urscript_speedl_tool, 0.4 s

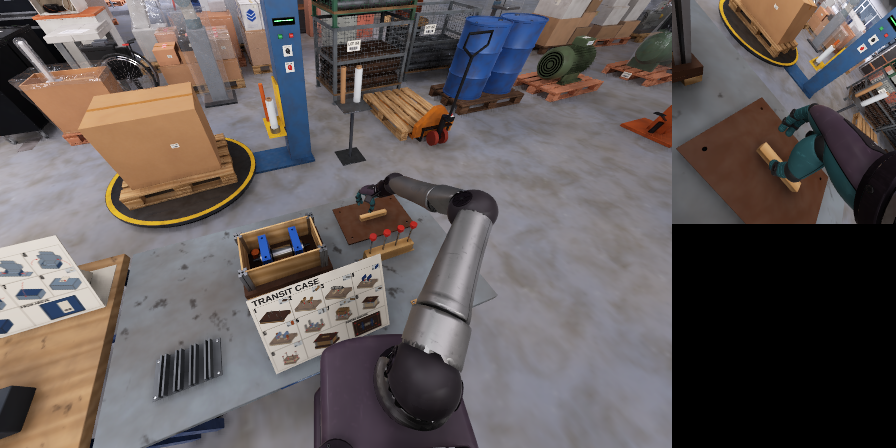R 131 764 728, 1 100 2, -62 -1 79, 48, tips 15 15 124, 24 78 125, 6 79 125, -10 40 66, -21 39 60. Base. Camera 1701, 0 77 63, 100 0 0

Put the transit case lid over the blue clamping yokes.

speedl(in_tool([-0.118, 0.008, 0.120, 0.02, 0.03, 0.57]), a=5)
rq_move(127)
set_thumb([0.000, 0.000, 0.000])
set_index([0.000, 0.000, 0.000])
set_middle([0.000, 0.000, 0.000])
set_ring([0.000, 0.000, 0.000])
set_little([0.000, 0.000, 0.000])
set_base([0.000, 0.000, 0.000])
